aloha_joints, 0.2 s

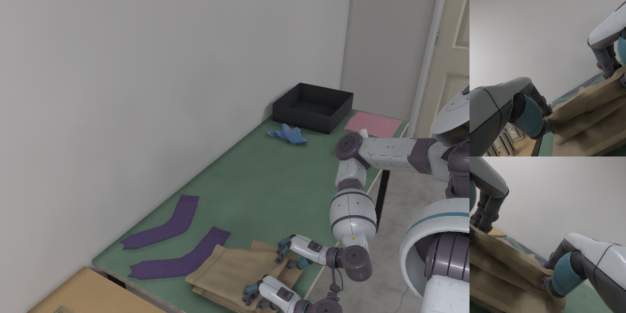R joints 87 28 -120 132 -25 -111 110, 525 1 904, 66 -1 -75, 75 -1 66, 2, tips 22 39 153, 30 62 155, 6 62 154. L joints 12 53 -38 139 -42 -59 80, 521 190 908, 66 -1 -75, -75 -1 -66, 0, tips 21 -41 154, 31 -61 154, 4 -62 154. Torso joints 502. Base. Camera 108 902 1905, 47 -71 -52, -84 -54 -2
[0.211, 0.917, -0.670, 2.424, -0.739, -1.036, 1.389, 0.00, 0.021, -0.041, 0.154, 0.031, -0.061, 0.154, 0.004, -0.062, 0.154, 1.521, 0.495, -2.102, 2.303, -0.440, -1.945, 1.914, 0.01, 0.022, 0.039, 0.153, 0.030, 0.062, 0.155, 0.006, 0.062, 0.154, 0.502, 0.000, 0.000, 0.000]

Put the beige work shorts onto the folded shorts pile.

[0.136, 0.905, -0.672, 2.400, -0.908, -1.001, 1.480, 0.00, 0.026, -0.080, 0.137, 0.028, -0.036, 0.142, 0.007, -0.051, 0.148, 1.437, 0.496, -2.107, 2.279, -0.584, -1.972, 1.869, 0.00, 0.026, 0.076, 0.138, 0.028, 0.037, 0.143, 0.007, 0.051, 0.148, 0.502, 0.000, 0.000, 0.000]
